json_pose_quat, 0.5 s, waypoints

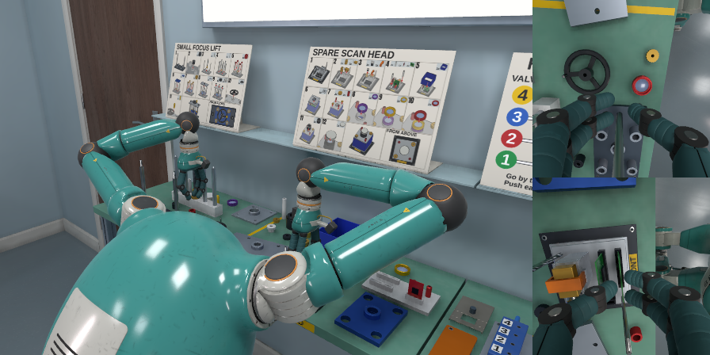R 335 -116 108, -6 -1 -100, -100 6 6, 7, tips 0 -13 146, 12 11 147, -12 11 146. L 373 354 156, 0 -1 -100, -100 2 0, 14, tips 0 16 146, 12 -15 147, -12 -15 147. Base. Camera -410 -595 651, 73 59 -34, 63 -77 0
{"right": {"position": [0.335, -0.116, 0.108], "rotation": [0.022, 0.686, -0.727, -0.017], "gripper": 0.007, "thumb": [0.000, -0.013, 0.146], "index": [0.012, 0.011, 0.147], "middle": [-0.012, 0.011, 0.146]}, "left": {"position": [0.373, 0.354, 0.156], "rotation": [0.004, 0.700, -0.714, 0.002], "gripper": 0.014, "thumb": [0.000, 0.016, 0.146], "index": [0.012, -0.015, 0.147], "middle": [-0.012, -0.015, 0.147]}, "base": [0.000, 0.000, 0.000]}

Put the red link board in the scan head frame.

{"right": {"position": [0.388, -0.198, 0.152], "rotation": [0.014, 0.691, -0.722, -0.009], "gripper": 0.013, "thumb": [0.000, -0.015, 0.146], "index": [0.012, 0.015, 0.147], "middle": [-0.012, 0.015, 0.146]}, "left": {"gripper": 0.013, "middle": [-0.012, -0.014, 0.147]}}
